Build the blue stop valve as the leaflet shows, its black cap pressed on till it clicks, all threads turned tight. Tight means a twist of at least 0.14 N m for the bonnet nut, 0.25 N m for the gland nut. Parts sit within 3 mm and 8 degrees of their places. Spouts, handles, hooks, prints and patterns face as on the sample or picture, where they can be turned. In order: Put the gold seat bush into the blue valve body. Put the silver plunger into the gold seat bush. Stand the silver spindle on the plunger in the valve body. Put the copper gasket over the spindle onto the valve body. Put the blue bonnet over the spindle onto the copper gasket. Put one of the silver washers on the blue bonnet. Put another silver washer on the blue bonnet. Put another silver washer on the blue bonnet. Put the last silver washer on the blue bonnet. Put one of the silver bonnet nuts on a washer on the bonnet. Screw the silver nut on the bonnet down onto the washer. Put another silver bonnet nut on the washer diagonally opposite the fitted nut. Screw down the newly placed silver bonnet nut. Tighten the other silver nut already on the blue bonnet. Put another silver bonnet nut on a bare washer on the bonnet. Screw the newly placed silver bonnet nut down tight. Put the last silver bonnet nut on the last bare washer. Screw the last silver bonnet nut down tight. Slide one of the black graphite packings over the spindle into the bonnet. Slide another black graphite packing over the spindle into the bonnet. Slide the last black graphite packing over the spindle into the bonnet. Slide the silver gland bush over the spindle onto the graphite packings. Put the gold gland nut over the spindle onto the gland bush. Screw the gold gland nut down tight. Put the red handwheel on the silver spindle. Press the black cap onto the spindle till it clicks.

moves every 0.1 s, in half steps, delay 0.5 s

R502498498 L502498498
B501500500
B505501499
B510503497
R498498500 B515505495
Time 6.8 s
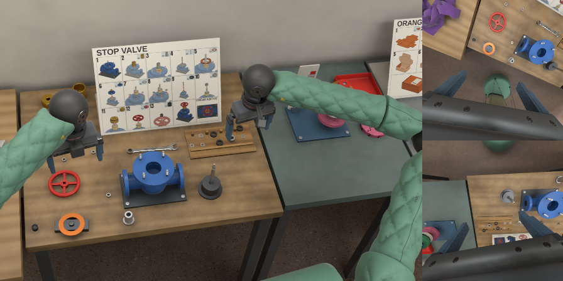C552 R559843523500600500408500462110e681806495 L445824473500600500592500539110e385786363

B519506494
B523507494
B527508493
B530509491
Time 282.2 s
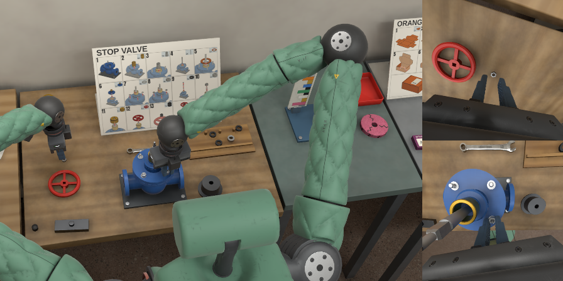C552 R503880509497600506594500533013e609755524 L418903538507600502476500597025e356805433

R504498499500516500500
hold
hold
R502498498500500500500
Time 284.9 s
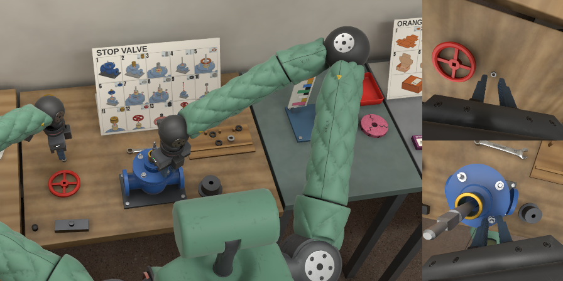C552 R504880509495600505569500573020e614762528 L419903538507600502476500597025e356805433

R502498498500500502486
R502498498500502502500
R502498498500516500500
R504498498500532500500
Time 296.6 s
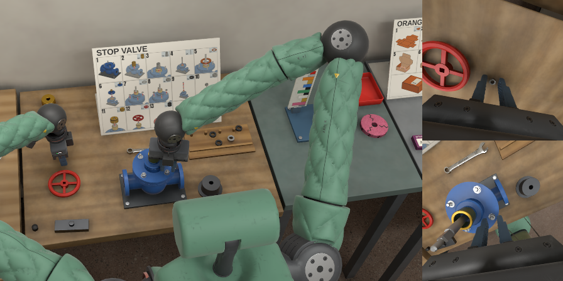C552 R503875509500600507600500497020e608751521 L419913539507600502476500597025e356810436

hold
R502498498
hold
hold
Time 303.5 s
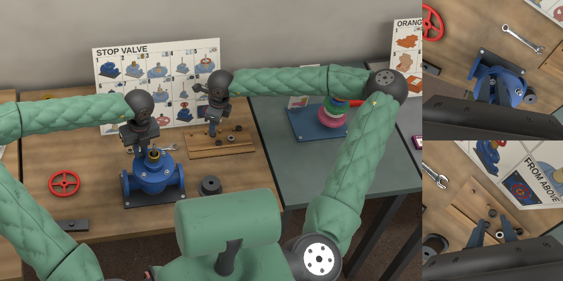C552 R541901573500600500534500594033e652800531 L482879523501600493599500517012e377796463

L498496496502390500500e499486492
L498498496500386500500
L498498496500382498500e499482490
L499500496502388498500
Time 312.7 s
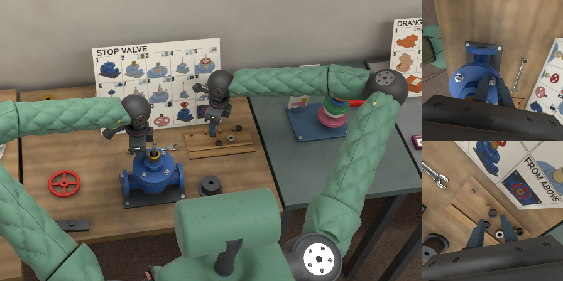C552 R541901573499600500534500594033e652799531 L482880523506600502474500596020e378784457

L499496496500504500500
L500498498500538500500
L498498498500576500500e495530511
L498498500500600500500
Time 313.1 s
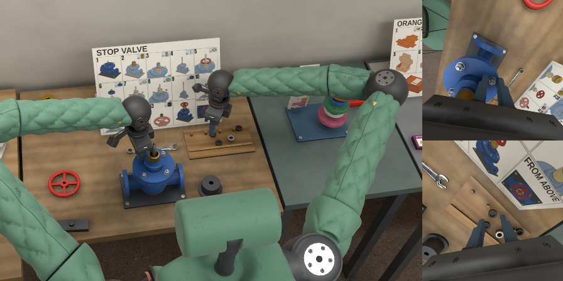C552 R541901573500600500534500594033e652800531 L482880523506600503457500590020e378783457

L500498500500610500496e496536517
L500498500500612500500
L500498500500616500500e501534520
L500498500500616500500
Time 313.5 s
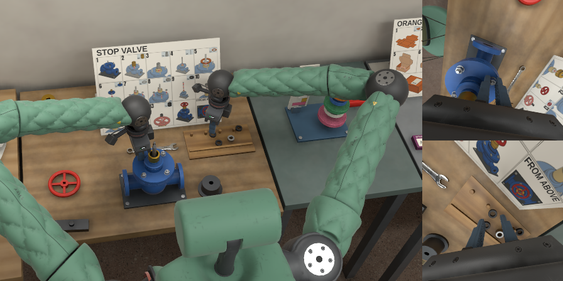C552 R541901573499600500534500594033e652800531 L482880523506600501482500598013e377786458

L500498500500618500500e507532523
L500498500500614500500
L500498500500606500500e507524519
L500498500500580500510
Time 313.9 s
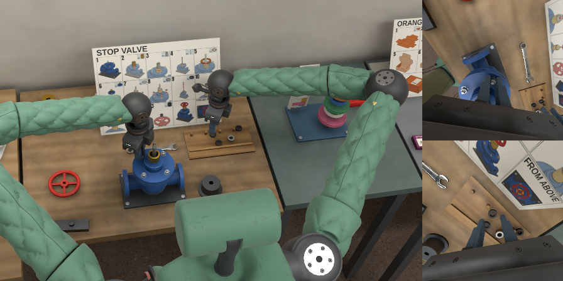C552 R541901573499600500534500594033e652800531 L482880523505600496557500582012e376792460

L500498498500544500508
L500498498500492498500
L498498498502442498500e502494498
L498496498502408500500
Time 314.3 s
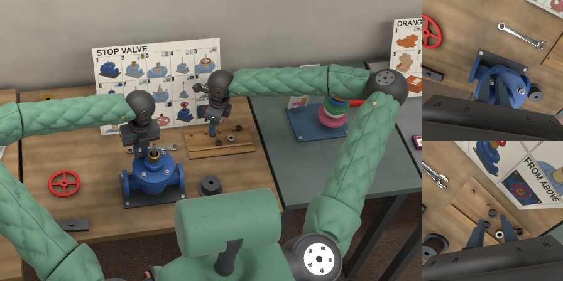C552 R541901573499600500534500594033e652800531 L482880523500600493599501516012e377796463

L498494496500392500500
L498496496500386500500e497490492
L498498496500384500500e501480492
L499498496502386500500
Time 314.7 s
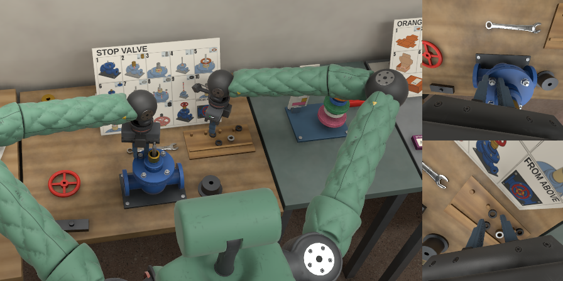C552 R541901573500600500534500594033e652800531 L482880524502600494597500524020e377796463

L499498496502388500500e503480494
L499498496502388498500
L499496496500392498500e510476499
L499496496500404500489
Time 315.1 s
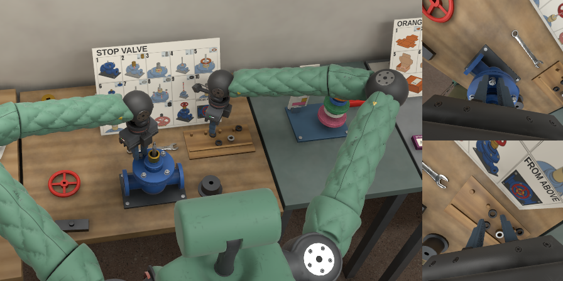C552 R541901573499600500534500594033e652800531 L482880523505600496557501582020e376792460

L500496498500440500500
L500498498500480500500
L498498498500534500500e499518508
L498498498500576500500
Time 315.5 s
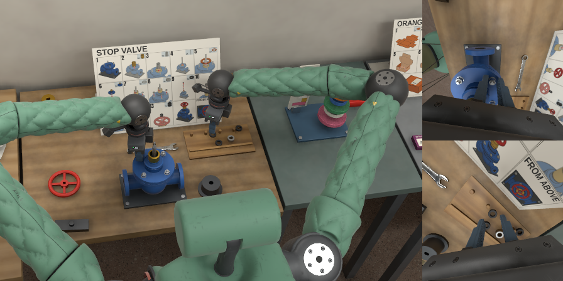C552 R541901573499600500534500594033e652800531 L482880523507600501482500598020e377786457

L498498498500602500496e494540515
L498498500500610500500
L498498500500614500500e501534520
L498498500500614500500
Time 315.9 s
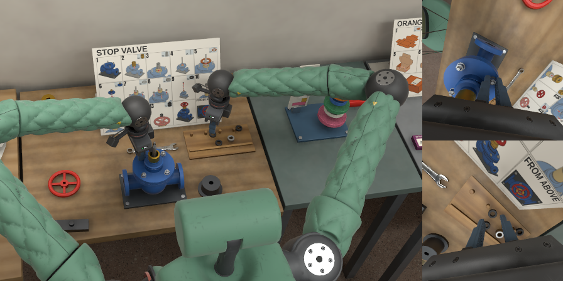C552 R541901573499600500534500594033e652800531 L482880523506600502466500594013e378784457

L500498500500614500500e505532522
L500498500500616500500
L500498500500616500500e509528523
L500498500500606500500
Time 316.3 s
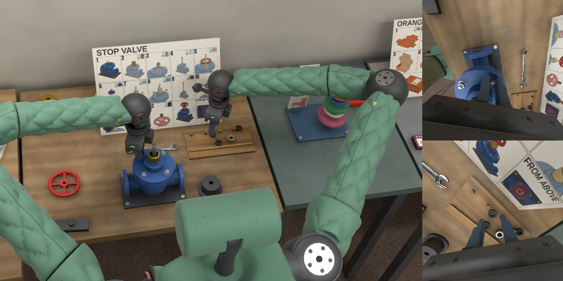C552 R541901573499600500534500594033e652799531 L482880523506600496549500587012e376790459

L500498500500582500510
L500498500500544500508
L498498500502494500500e502502504
L498496498502444500500e502492498
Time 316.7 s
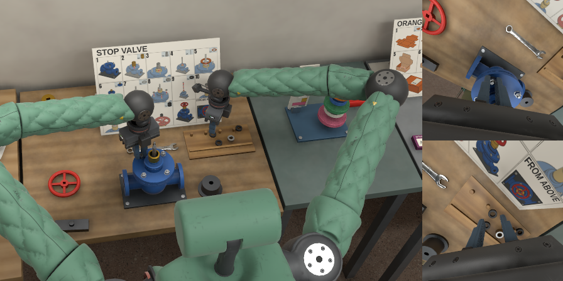C552 R541901573500600500534500594033e652800531 L482880523502600493594500535012e377795462

L498496496502408500500
L498498496500390498500e497490492
L498498496500382498500
L498496496500382500500e501480492
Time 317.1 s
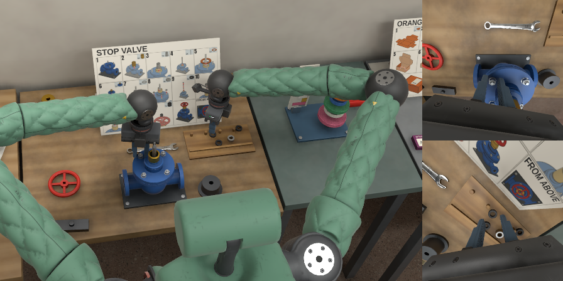C552 R541901573499600500534500594033e652800531 L482880524500600493600500502020e377797463

L499498496500386500500
L499496496502388500500e503480494
L499498496502390500500e505476495
L499496496500394500500
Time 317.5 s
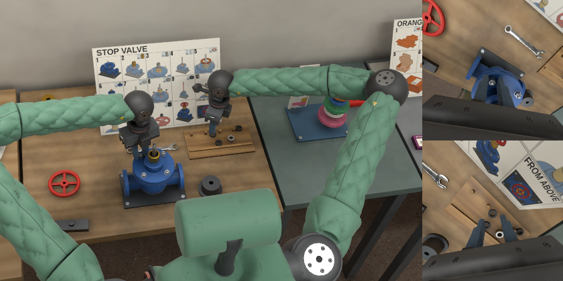C552 R541901573499600500534500594033e652799531 L482880524505600495574500568020e376793461

L499496496500404498500e510480501
L499498496500440500500
hold
L500498498500496500500
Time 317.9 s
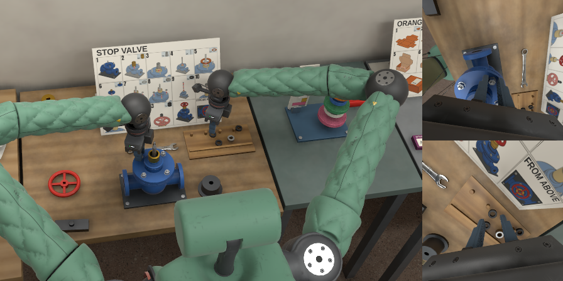C552 R541901573499600500534500594033e652800531 L482880523506600500502500600020e377787458

L498498498
hold
L498498496500500500489
hold
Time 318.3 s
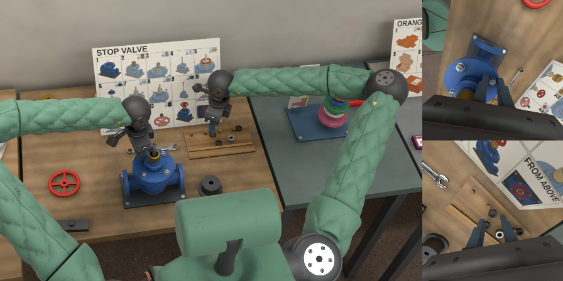C552 R541901573499600500534500594033e652799531 L482880523506600503458500591020e378783457

L500496498500504500500
L500496498502538500500
L500498500502576500500e493532511
L500496500500600500500
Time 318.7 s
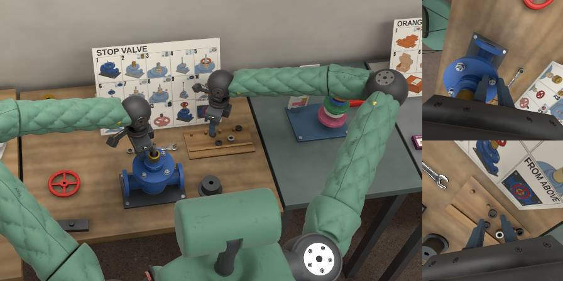C552 R541901573500600500534500594033e652799531 L482880523506600503457500590020e378783457

L500496500500610500496e498538518
L500496500500614500500
L500496500500612500500e503534520
L502496500500614500500
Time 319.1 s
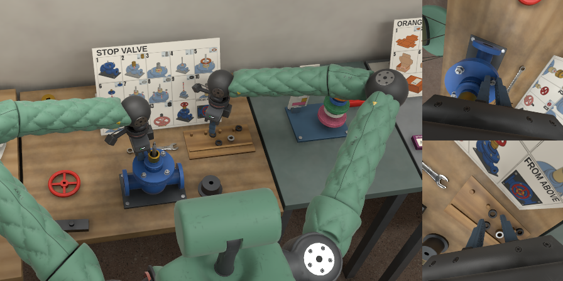C552 R541901573499600500534500594033e652800531 L482880523506600502482500598013e377786457

L502496500500618500500e507530523
L502496498500616500500
L502496498500606500500e509524521
L500496498500578500510
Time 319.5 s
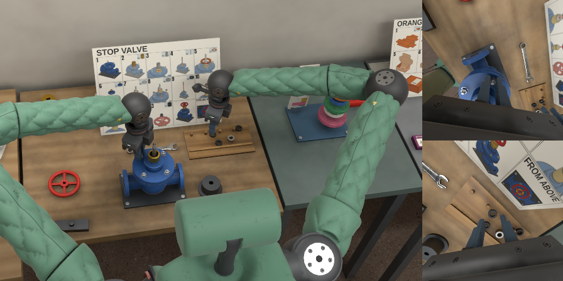C552 R541901573499600500534500594033e652800531 L482880523505600496557500582012e376792460

L500496498500542500508
L500496498500494500500
L498498498500442500500e502496500
L498498498500406500500
